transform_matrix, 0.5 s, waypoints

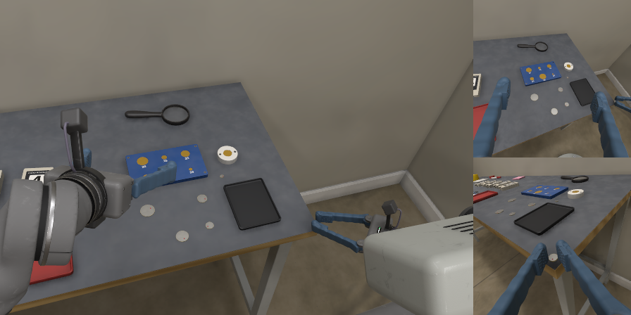R 438 -191 26, 70 66 -28, 69 -73 0, 14. L 452 235 344, 71 -42 -56, -49 -87 5, 124. Camera -3 270 854, 61 -30 -73, -34 -93 10
right matrix: 0.202 0.688 0.697 0.438 0.194 -0.726 0.660 -0.191 0.960 0.002 -0.280 0.026; gripper: 0.014
left matrix: 0.510 -0.485 0.710 0.452 -0.240 -0.873 -0.424 0.235 0.826 0.046 -0.562 0.344; gripper: 0.124

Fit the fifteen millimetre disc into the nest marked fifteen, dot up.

right matrix: 0.255 0.686 0.682 0.562 0.237 -0.728 0.643 -0.072 0.937 -0.002 -0.348 0.071; gripper: 0.012
left matrix: 0.510 -0.486 0.710 0.452 -0.240 -0.873 -0.425 0.235 0.826 0.046 -0.562 0.344
